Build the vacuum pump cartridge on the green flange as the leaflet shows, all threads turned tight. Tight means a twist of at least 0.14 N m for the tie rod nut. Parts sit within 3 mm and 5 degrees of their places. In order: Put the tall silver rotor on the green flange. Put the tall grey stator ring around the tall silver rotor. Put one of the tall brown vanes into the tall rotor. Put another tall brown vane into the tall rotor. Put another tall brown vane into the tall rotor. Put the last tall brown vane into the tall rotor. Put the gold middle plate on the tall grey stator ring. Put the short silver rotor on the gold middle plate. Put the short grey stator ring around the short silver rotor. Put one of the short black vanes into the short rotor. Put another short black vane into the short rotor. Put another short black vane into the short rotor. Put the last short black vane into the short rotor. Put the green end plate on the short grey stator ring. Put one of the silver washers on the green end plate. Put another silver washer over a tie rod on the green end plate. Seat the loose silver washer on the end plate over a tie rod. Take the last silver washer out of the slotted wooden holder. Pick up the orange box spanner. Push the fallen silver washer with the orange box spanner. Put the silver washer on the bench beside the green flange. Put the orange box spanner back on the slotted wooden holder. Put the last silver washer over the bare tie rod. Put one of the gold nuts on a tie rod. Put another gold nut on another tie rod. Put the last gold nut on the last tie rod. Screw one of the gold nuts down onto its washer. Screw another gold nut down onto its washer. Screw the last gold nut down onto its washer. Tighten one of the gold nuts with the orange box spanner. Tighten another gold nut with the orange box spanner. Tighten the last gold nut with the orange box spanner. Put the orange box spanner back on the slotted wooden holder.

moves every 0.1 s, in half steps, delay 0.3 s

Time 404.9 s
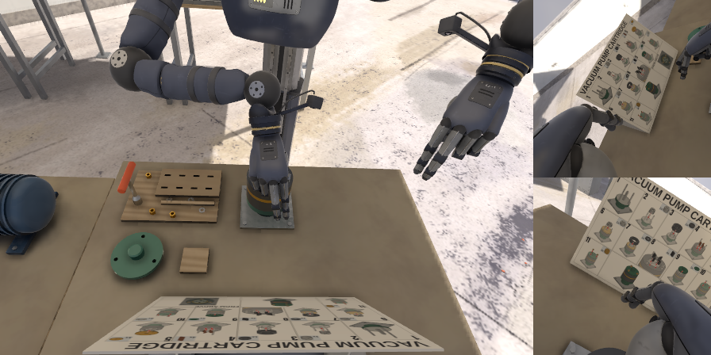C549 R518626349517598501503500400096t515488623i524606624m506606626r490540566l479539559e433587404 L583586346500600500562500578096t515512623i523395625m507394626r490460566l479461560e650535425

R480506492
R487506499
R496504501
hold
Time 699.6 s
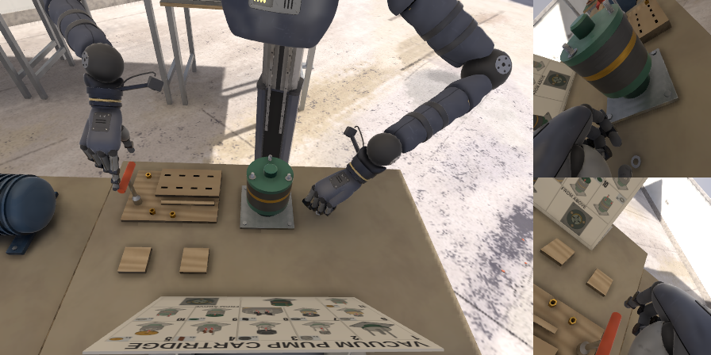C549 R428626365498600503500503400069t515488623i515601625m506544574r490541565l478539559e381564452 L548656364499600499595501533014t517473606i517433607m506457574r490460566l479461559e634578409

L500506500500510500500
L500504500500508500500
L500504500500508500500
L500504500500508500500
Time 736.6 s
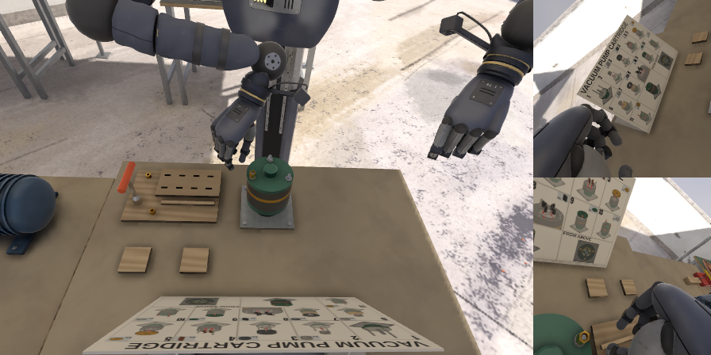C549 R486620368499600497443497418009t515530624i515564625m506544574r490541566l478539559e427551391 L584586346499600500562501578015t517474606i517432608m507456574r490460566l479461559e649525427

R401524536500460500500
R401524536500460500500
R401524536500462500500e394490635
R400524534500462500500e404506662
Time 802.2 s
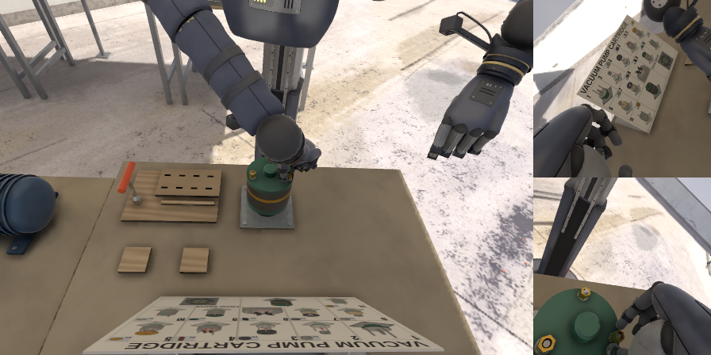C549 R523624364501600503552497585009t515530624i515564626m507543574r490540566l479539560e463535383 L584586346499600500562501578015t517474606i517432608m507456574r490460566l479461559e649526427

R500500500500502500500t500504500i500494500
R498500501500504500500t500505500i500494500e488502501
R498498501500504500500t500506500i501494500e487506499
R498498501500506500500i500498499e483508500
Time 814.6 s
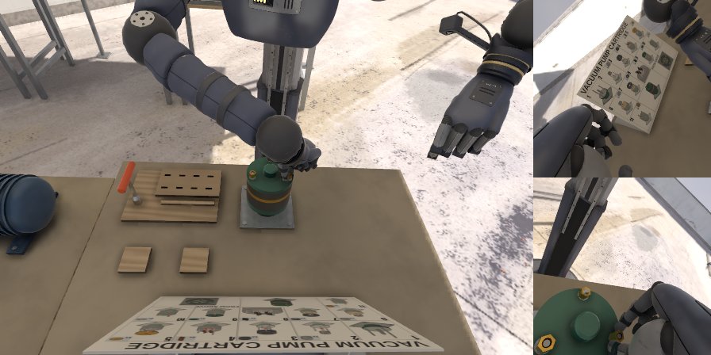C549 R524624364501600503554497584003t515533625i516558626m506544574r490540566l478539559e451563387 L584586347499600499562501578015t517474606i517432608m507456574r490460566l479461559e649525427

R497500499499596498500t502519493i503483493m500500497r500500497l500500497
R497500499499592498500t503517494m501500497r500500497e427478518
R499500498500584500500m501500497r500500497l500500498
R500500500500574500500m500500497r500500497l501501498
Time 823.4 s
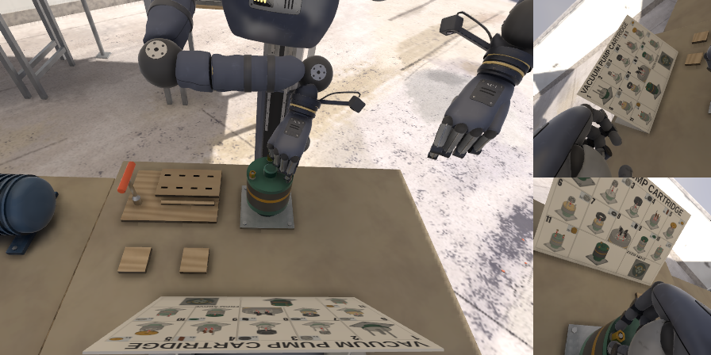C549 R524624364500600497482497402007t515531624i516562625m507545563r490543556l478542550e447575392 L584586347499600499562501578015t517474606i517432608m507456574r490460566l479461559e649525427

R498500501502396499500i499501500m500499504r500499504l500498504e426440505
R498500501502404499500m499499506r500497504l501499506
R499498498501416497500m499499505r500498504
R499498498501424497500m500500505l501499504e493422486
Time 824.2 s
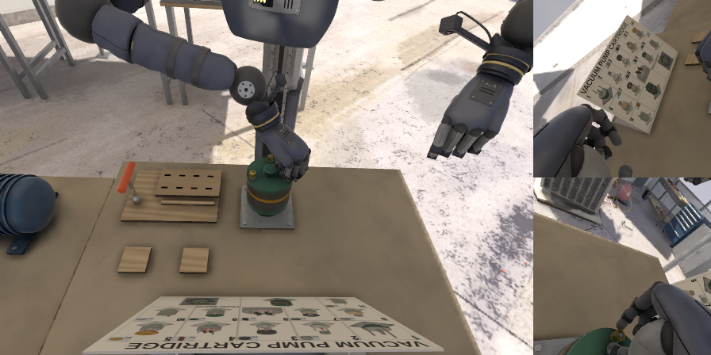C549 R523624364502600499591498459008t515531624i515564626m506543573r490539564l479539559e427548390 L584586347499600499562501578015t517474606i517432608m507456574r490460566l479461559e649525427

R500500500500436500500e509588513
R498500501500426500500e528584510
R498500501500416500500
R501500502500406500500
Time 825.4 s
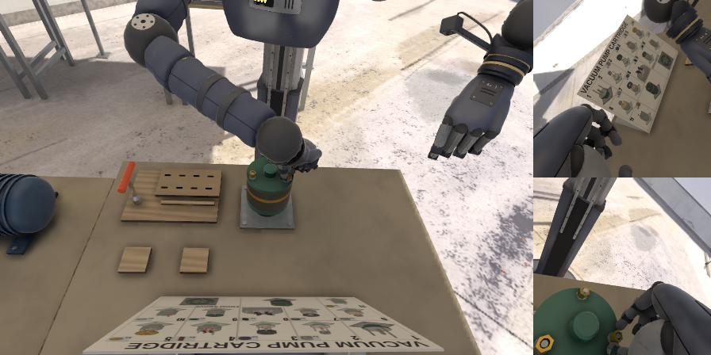C549 R524624364502600503552496586008t515531624i515564626m507543574r490540566l479539559e453563387 L584586347499600500562501578015t517474606i517432608m507456574r490460566l479461559e649525427

R500500500498502501500t500502500i500496500e496492498
R500500500498504501500t501504500i501494500
R498500501500504500500t500504500i501494500
R498500501500508500500t500504500i501494500
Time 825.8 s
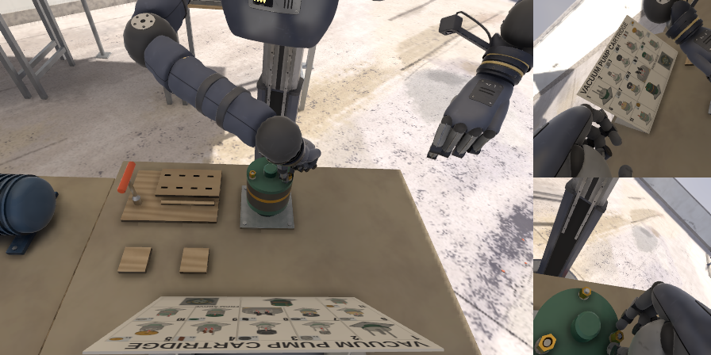C549 R524624364501600503552497585007t515531624i515563626m507543574r490540566l479539559e453563387 L584586346499600500562501578015t517474606i517432608m507456574r490460566l479461559e649525427

R497500499500524500500t500501500i500496499
R497500499500542500500t501508497i501490496m500500498r500500499l500500499
R497502499500568500500t502514495i503484493m500500497r500500497l500500497e430506514
R499502498500590500500t502516494i503483493m500500497l501500497
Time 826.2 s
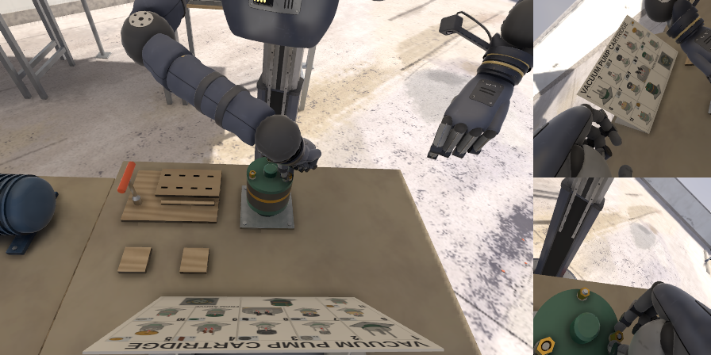C549 R523624364501600503560497580002t515534625i516559626m507543574r490540566l479539559e450563387 L584586347499600499562501578015t517474606i517432608m507456574r490460566l479461559e649525427

R497500499499594498500m500500497r500500497e414492522
R497500499499590498500m500500497r500500497l501501498
R499500498500582500500t503514495m500500497l500500498
R499500498500574500500m500500497r500500497l500500498e463482510
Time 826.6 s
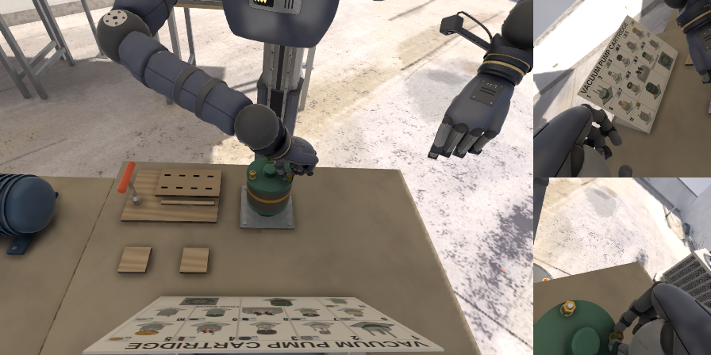C549 R524624364502600502592498540000t515535624i516558625m507544571r490540563l479539557e433563391 L584586347499600499562501578015t517474606i517432608m507456574r490460566l479461559e649525427

R498500501499570498500m500500497l500500498e472518519
R498500501499572498500m500500497r500501497l500501498e481560530
R498500501500580500500
R500500500500586500500m500500497l500501498
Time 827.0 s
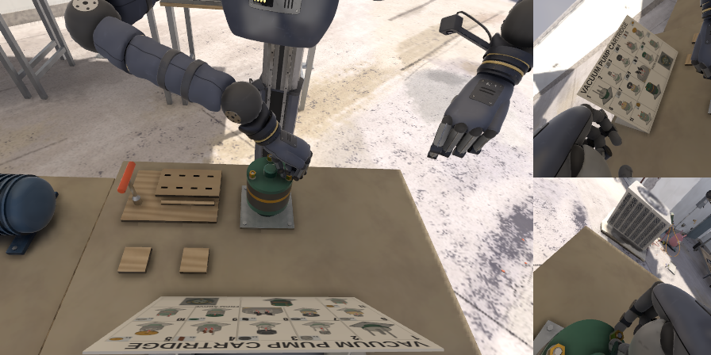C549 R524624364502600500598498482000t515535623i516558625m507544568r490540560l479540554e425562394 L584586347499600500562501578015t517474606i517432608m507456574r490460566l479461559e649525427

R500500500498592501500r499501499
R500500500498600501500
R500500500498606501500m500501499r500501499l500501499
R500500500500606500500
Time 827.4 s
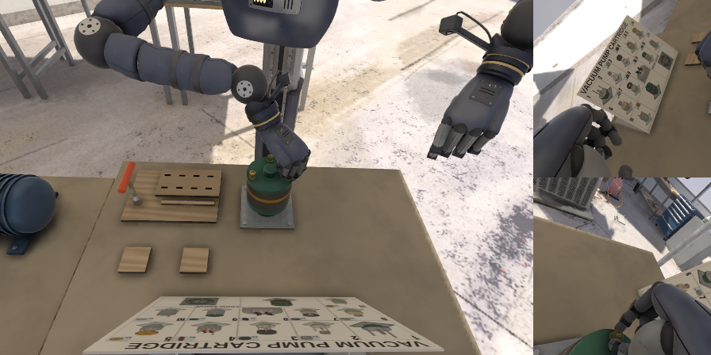C549 R524624364503600499570497429001t515535623i516558625m507544564r490541557l478541552e427576399 L584586346499600500562501578015t517474606i517432608m507456574r490460566l479461559e649526427

R503500501501606502500e606542503
R501500502502602503500t502515495r499501499e605510487
R501500502499588503500e586488480
R504500502499570503500e564446459
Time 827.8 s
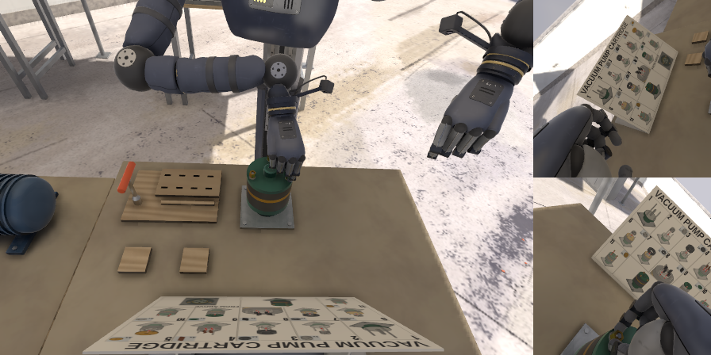C549 R524624364502600497499497400001t515535624i516557625m507545563r490542556l478542551e446588401 L584586347499600499562501578015t517474606i517432608m507456574r490460566l479461559e649525427

R501498502501546502500e537432455
hold
hold
R499498503501500502500
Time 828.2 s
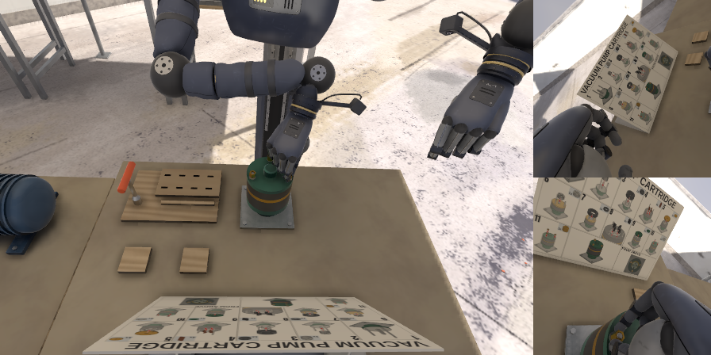C549 R524624364499600497440497420001t514535623i516557625m507545563r489543556l478542551e459580394 L584586346499600500562501578015t517474606i517432608m507456574r490460566l479461559e649526427

hold
R501500502t503514496i503485495
Rt501506498i501493498
R501498502500496500500t500499500i499500500
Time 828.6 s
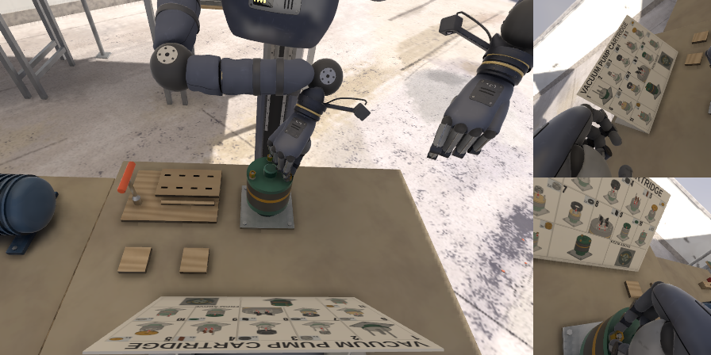C549 R524624364499600497439497421001t515535624i516557625m507545563r489543556l478542551e460579394 L584586346499600500562501578015t517474606i517432608m507456574r490460566l479461559e649526427

R500500500500482500500t500498500i499501500
R500500500500464500500t500497500i500502499
R498500501500438500500t500497500i500502499
R498500501500412500500t500498500
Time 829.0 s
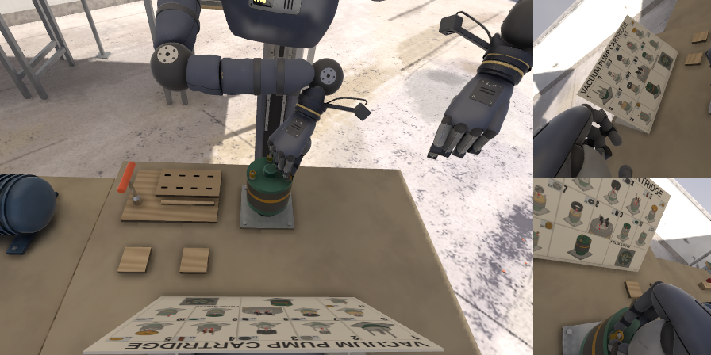C549 R524624364499600497444497417004t515534624i516560626m507545563r489543556l478542551e458578393 L584586346499600499562501578015t517474606i517432608m507456574r490460566l479461559e649526427

R497500499502400499500t500501500e401472504
R497500499502396499500t500501500i500501500m500500501r500500501
R497500499500394500500t500500501m500500502r501497503l500499501e411452507
R498500501500394500500t500499500i500501500m500497504r500498506l501497503
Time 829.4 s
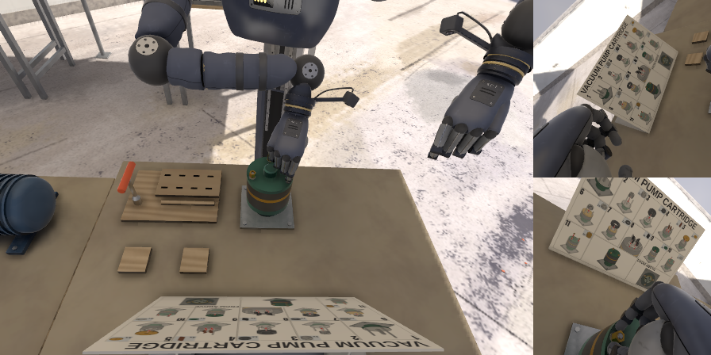C549 R524624364500600497491497400007t515531624i516561625m507545563r489543556l478542551e442573392 L584586347499600499562501578015t517474606i517432608m507456574r490460566l479461559e649525427

R498500501502404499500t500499500m500497504r500499505l501498505e446430498
R497500499502414499500m500498504
R498500497502422499500r500500502l500500503
R498498497501434497500m500500502r500500502
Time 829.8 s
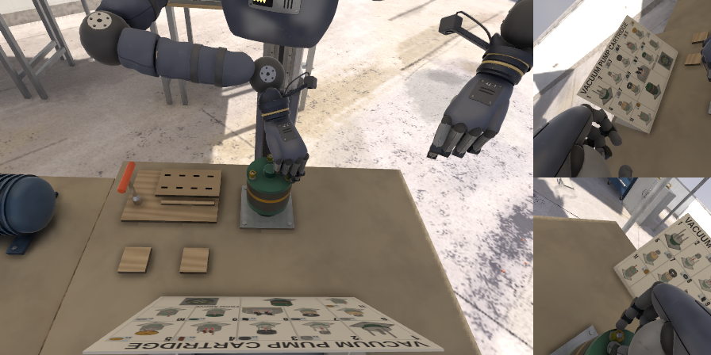C549 R524624364501600498564498423006t515532624i516563625m507543566r490540560l478540553e427560393 L584586347499600499562501578015t517474606i517432608m507456574r490460566l479461559e649525427

R499498496501444497500m500500502l500500502
R499500496502448499500r500500502e509500496
R501500497500446500500m499500502r500500502l500500502e502548506
R500500500500436500500m499500502r500500502e509584513
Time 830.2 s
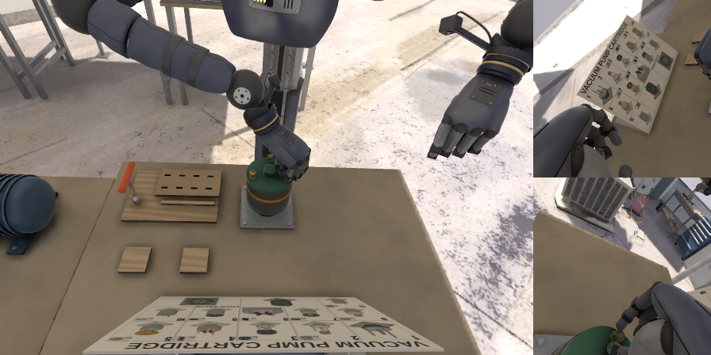C549 R523624364502600499596497473006t515531624i516563625m507542569r490540563l478539557e427547390 L584586347499600499562501578015t517474606i517432608m507456574r490460566l479461559e649525427

R498500501500426500500l501500501e528586510
R498500501500418500500m500501502l501500501
R500500500500408500500t500499500
R503498501500404500500i499500500
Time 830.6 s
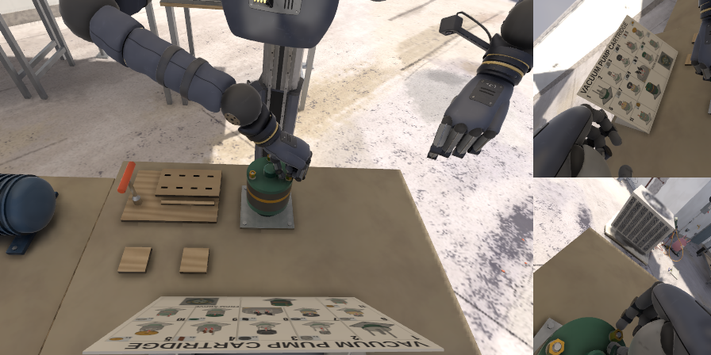C549 R523624364502600501598497520006t515531624i516563625m506542572r490540566l478539559e431561392 L584586347499600499562501578015t517474606i517432608m507456574r490460566l479461559e649525427

R501500502500412500500m500501501
R498500501500432500500m500501501
R498500501500464500500m500501501e540488492
hold
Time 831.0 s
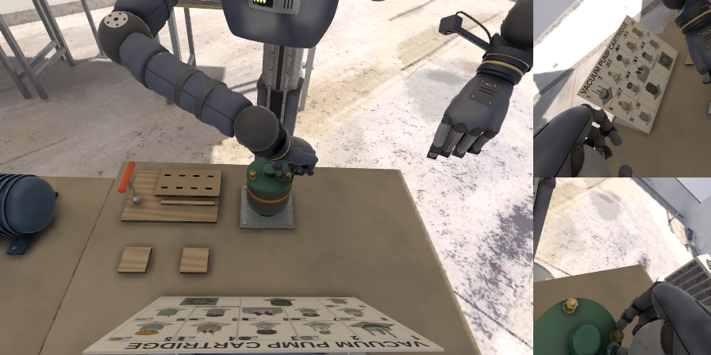C549 R524624364502600503569497572008t515530624i515563625m506542573r490540566l479539559e448564388 L584586346499600499562501578015t517474606i517432608m507456574r490460566l479461559e649526427

R497500499
hold
hold
R500500500498502501500t500501500i500498500
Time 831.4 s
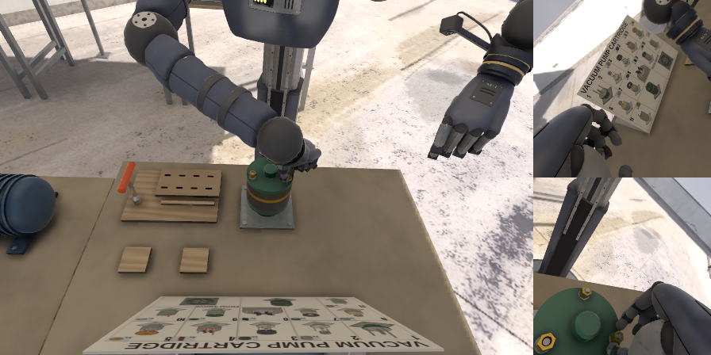C549 R523624364502600503550496586008t515530624i515564625m506543574r490540566l479539559e453563387 L584586347499600499562501578015t517474606i517432608m507456574r490460566l479461559e649526427

R500500500498504501500t500504500i500496500
R497500499500506500500i500496500
R498500501500508500500i501495500
R500500500500522500500t500503500i501495500
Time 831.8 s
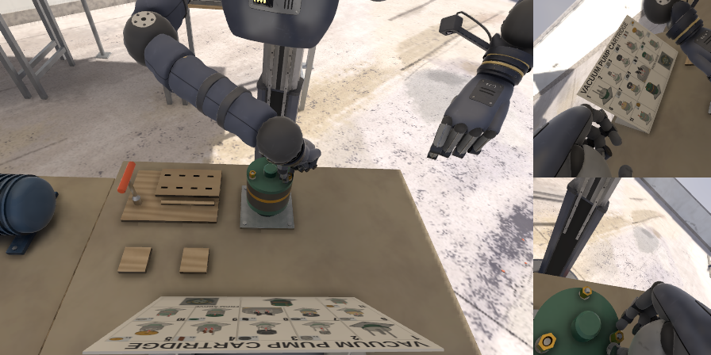C549 R523624364501600502552497586006t515531624i515562625m506543574r490540566l479539559e453562387 L584586347499600499562501578015t517474606i517432608m507456574r490460566l479461559e649526427

R500500500500542500500t500499500i500499500
R497500499500570500500t501506498i501494497m500500499r500500499l500500499
R497502499500592500500t502512496i502488495m500500497r500500497l500500497e408500521
R497500499499594498500t502516495i503484494
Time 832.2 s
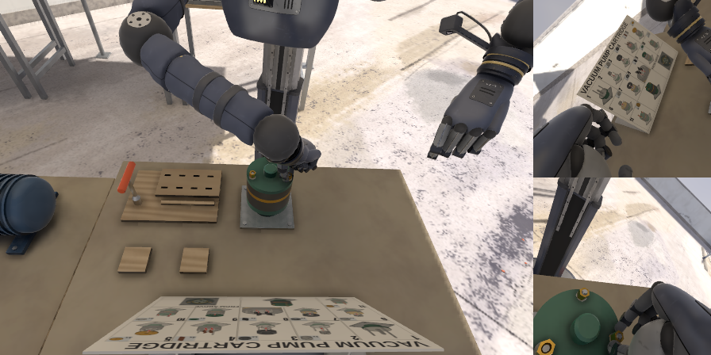C549 R524624364502600502566497575003t515533624i516559626m506543574r490540566l479539559e447564388 L584586347499600499562501578015t517474606i517432608m507456574r490460566l479461559e649526427

R497500499499588498500m500500497r500500497l501500497
R500500500500582500500i502484494m500500497r500500497l501501498
R500500500500574500500m500500497l501501498e463480510
R501500502499570498500m500500497r500500497l500500498e474516518
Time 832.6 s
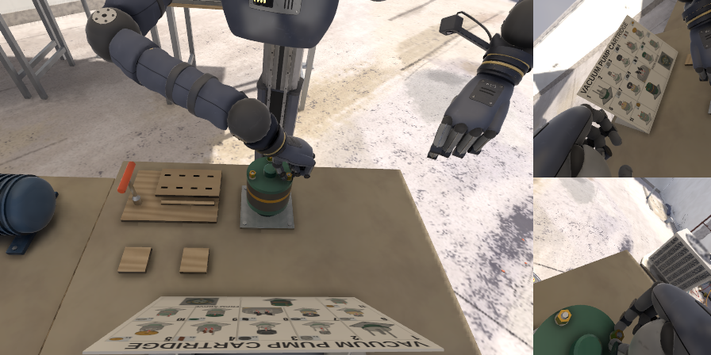C549 R523624364502600501599498517000t515536623i517559625m506544571r490540563l479539556e430562392 L584586347499600500562501578015t517474606i517432608m507456574r490460566l479461559e649526427

R499500503500572500500m500500497l500500498e481558530
R500500500500578500500m500500497r500501497l500500498
R500500500500586500500
R500500500500594500500t503514495m500500497r500501498l500501498
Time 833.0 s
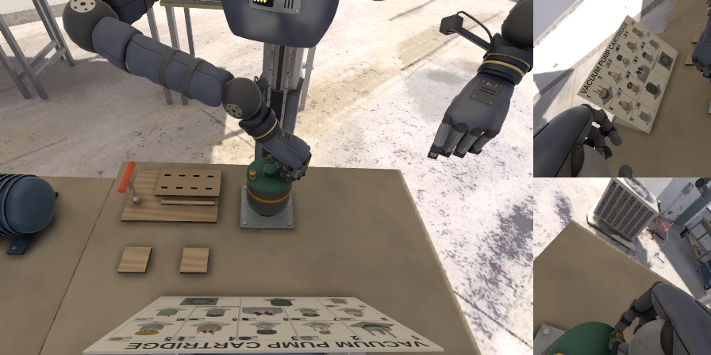C549 R524624364502600499593497463000t514536624i516558625m507544567r490540559l479540554e424566396 L584586346499600500562501578015t517474606i517432608m507456574r490460566l479461559e649525427

R502500499498602501500
R502498499498606501500
R500498500498606501500m500501499r500501499
R500500500499606503500e603542502
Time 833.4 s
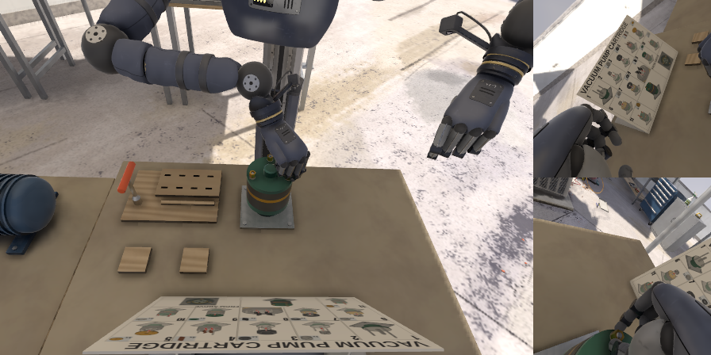C549 R524624364502600498556498417001t515535624i516558625m507544564r490541557l478541552e431580400 L584586347499600500562501578015t517474606i517432608m507456574r490460566l479461559e649525427

R503500501501602502500e603512488
R501498502499588503500e586488480
R501498502499572503500e564444459
R501498502501546502500e537430455
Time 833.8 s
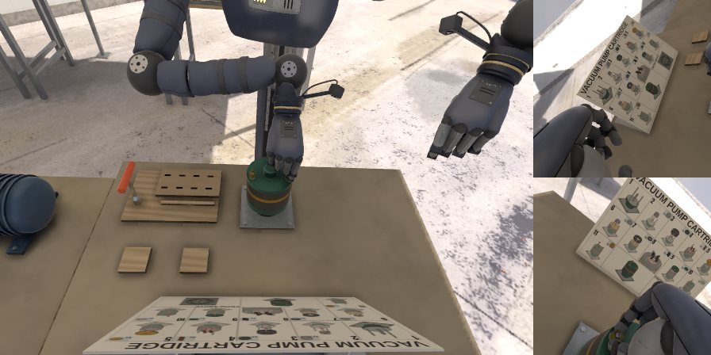C549 R524624364501600497471498404001t515535624i516558625m507545563r490542556l478541551e451588400 L584586347499600499562501578015t517474606i517432608m507456574r490460566l479461559e649526427

R500498500501518502500
R500498500501504502500
hold
Rt502513496i502486495r499501500
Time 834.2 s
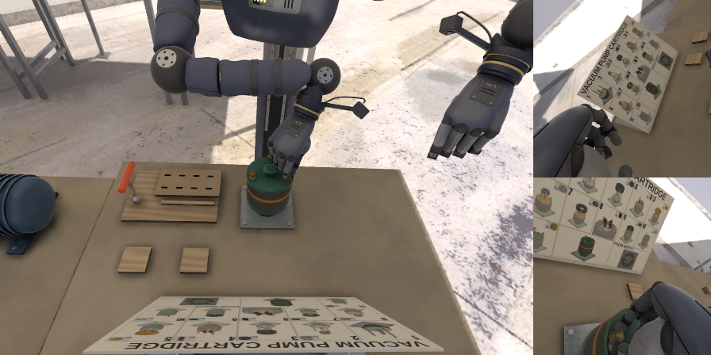C549 R524624364499600497439497421001t515535624i516558625m507545563r490542556l478541551e460579394 L584586346499600500562501578015t517474606i517432608m507456574r490460566l479461559e649525426

Rt501506498i501494498
R500498500500496500500t500499500i500501500r500499500
R498498501500482500500t500498500i500502500r501499500
R498498501500464500500t500498500i500502500e466480489
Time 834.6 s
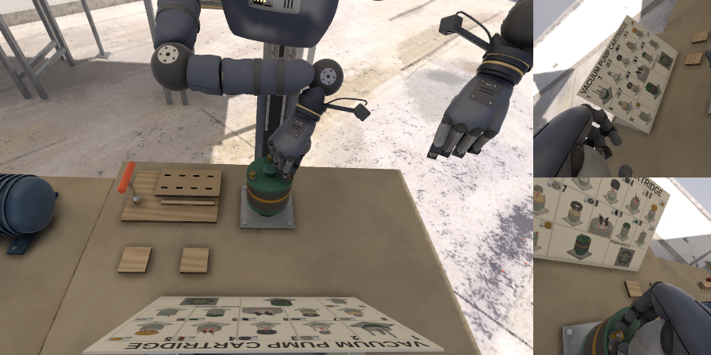C549 R524624364498600497439497421002t515535624i516558625m507545563r490543556l478541551e460579394 L584586346499600500562501578015t517474606i517432608m507456574r490460566l479461559e649525427

R498500501500438500500t500498500e441478492
R498502501503412501500t500499500
R497502499503398501500i500501500m500500501r500500501l500500501e404474505
R497498499500394500500
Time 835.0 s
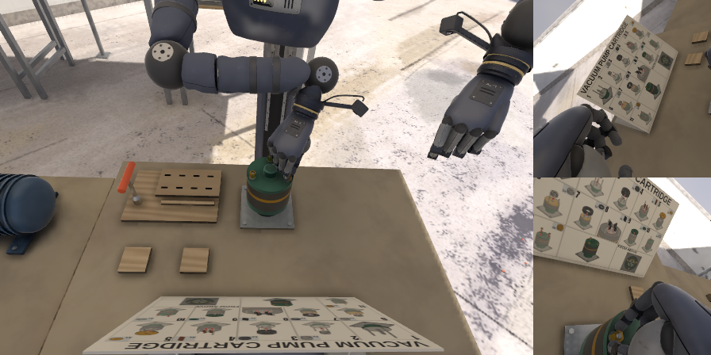C549 R524624364499600497463497407005t515533624i516561625m507545563r491542556l478541551e453576392 L584586347499600500562501578015t517474606i517432608m507456574r490460566l479461559e649525427

R498498501499392498500e406452508
R498500501501394497500
R497500499502404499500t500499500m500500503r500498502l500500501e448432499
R499500498502414499500i499501500m500499507r500497503l501497503
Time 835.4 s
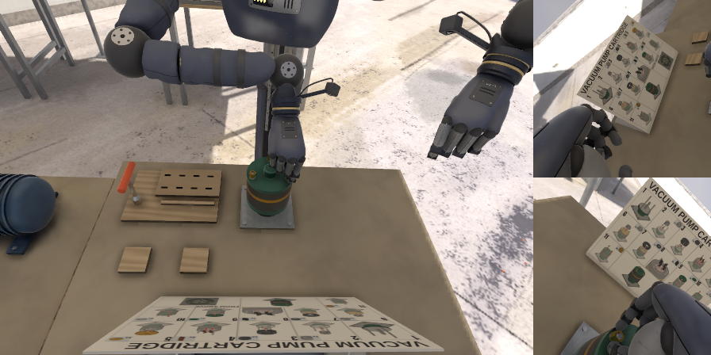C549 R524624364500600497531497405006t515532624i516562625m507545564r491542557l478541552e433567393 L584586347499600499562501578015t517474606i517432608m507456574r490460566l479461559e649525427

R499500498502422499500r499499506l501497503
R499498498501434497500m500499505r499501504l501498503
R499498496501444497500
R499500496502450499500m499500502r500500502l500500502
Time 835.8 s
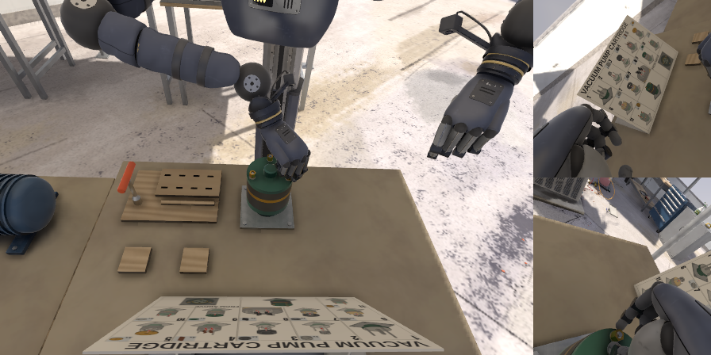C549 R523624364501600499589498454007t515531624i515563625m507544569r491539561l479539554e426552391 L584586347499600499562501578015t517474606i517432608m507456574r490460566l479461559e649525427

R501500497500448500500m499500502r500500502e505542504
R500500500500438500500r500500502l500500502e506584513
R498500501500426500500t500499501m500500502e527592511
R499500503500416500500r500500501
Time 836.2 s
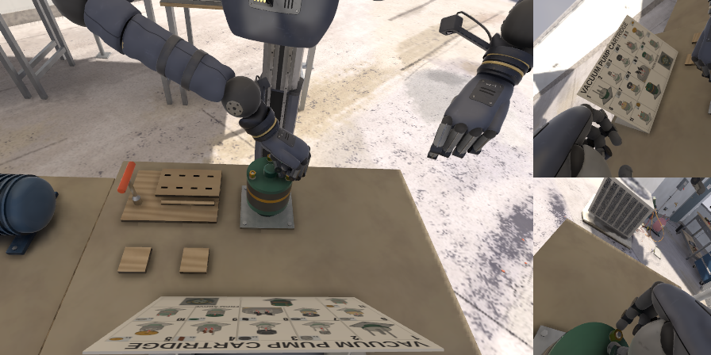C549 R524624364502600500600498493007t515531624i515563625m506543572r490540564l479538557e428551390 L584586347499600500562501578015t517474606i517432608m507456574r490460566l479461559e649525427

R501500502500404500500l500501501
R502500499500400500500
R500500500500410500500l500501501
R498500501500430500500
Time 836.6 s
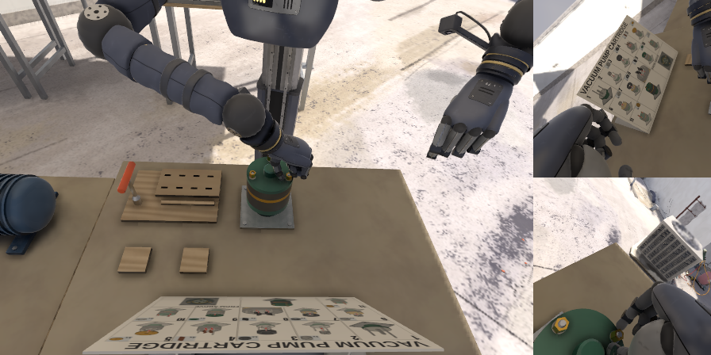C549 R523624364502600502585497553008t515530625i515563625m506543574r490540566l478538558e439564390 L583586347499600499562501578015t517474606i517432608m507456574r490460566l479461559e649526427

R498500501498462501500
hold
R497500499499498503500
hold
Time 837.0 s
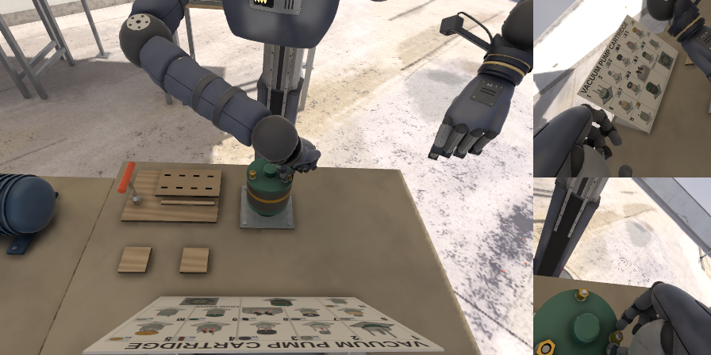C549 R524624364502600503549496587008t515530625i515563625m506543574r490540566l478539559e454564387 L584586346499600499562501578015t517474606i517432608m507456574r490460566l479461559e649526427

hold
hold
R500500500500502500500t500503500i500498500
R498500501500504500500t500506500i501495500e494494499
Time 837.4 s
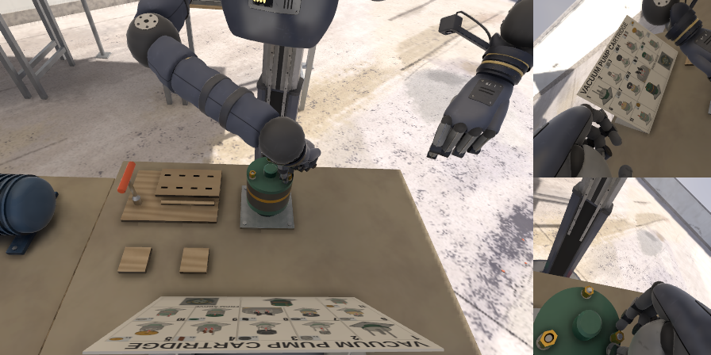C549 R523624364501600503548497588008t515530625i515563625m506543574r490540566l478539559e455563387 L584586347499600499562501578015t517474606i517432608m507456574r490460566l479461559e649526427

R498500501500506500500t500506500i501495500
R498500501500508500500t500506500i501495500
R500500500499522498500t500504499i500497499
R500500500500542500500t501510496i501491496m500500498r500500499l501500499
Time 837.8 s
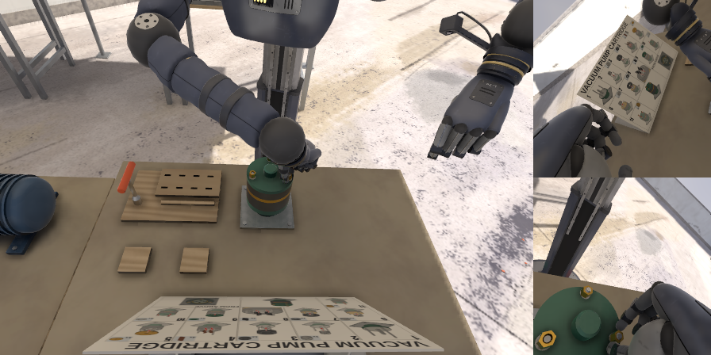C549 R523624364501600503550497587003t515534625i516560626m506543574r490540566l478539559e454563387 L584586347499600499562501578015t517474606i517432608m507456574r490460566l479461559e649526427

R500500500500570500500t502517494i502485494m500500497r500500497l501500497e425506514
R500500500500592500500t503518493i503483494m500500497
R498500501499596498500i503484494m500500497r500500497l501500497
R499500498499592498500m500500497r500500497l501500498e426480519
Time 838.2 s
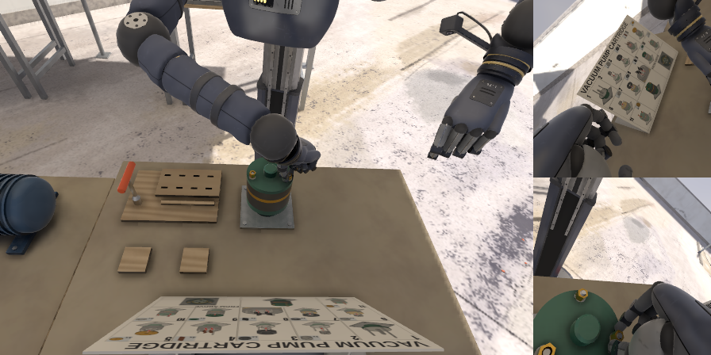C549 R523624364501600502575497566000t515535624i516558625m506543573r490540565l479539558e444564389 L584586347499600500562501578015t517474606i517432608m507456574r490460566l479461559e649526427

R500500500500584500500m500500497l500500498
R500500500500576500500m500500497r500500497l500500498
R500500500500570500500e471504515
R501500502500570500500m500500497r500501497l500501498e481560530
